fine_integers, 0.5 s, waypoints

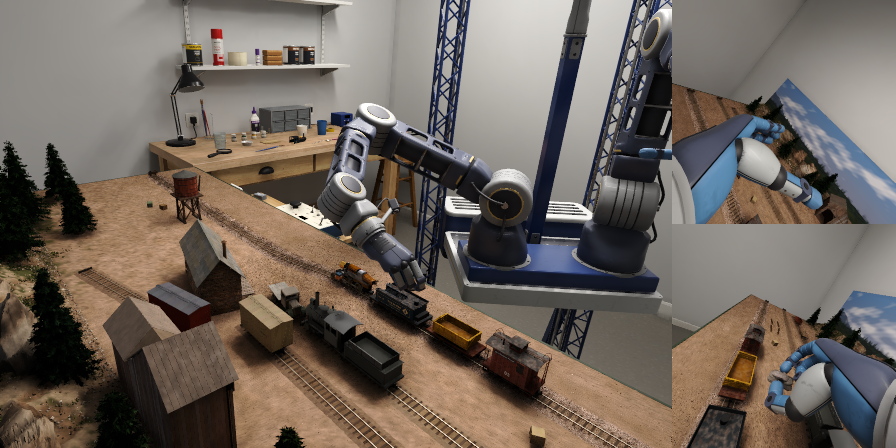R 538 -371 104, 4 48 -87, 88 39 26, 8, tips 15 24 90, 15 52 92, 6 38 54, -9 36 48. L 583 -34 358, 31 -95 5, -95 -30 9, 81, tips 13 10 103, 18 -89 104, 3 -89 105, -11 -90 102. Camera 1230 -466 505, -92 -7 -38, -8 100 3
53789,-37123,10447,-14806,-24272,-6604,817,1451,2427,9045,1518,5241,9186,582,3767,5369,-856,3574,4830,58321,-3402,35845,14231,-9430,13979,8060,1259,1026,10333,1776,-8897,10428,333,-8946,10526,-1057,-9014,10208

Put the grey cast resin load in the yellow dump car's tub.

56543,-30052,8256,-10906,-26501,-5729,0,1452,2767,8897,1543,4835,8967,582,3769,5360,-854,3577,4822,58350,-3395,35832,14215,-9432,13989,8060,1259,1026,10333,1775,-8897,10428,333,-8946,10526,-1057,-9014,10208
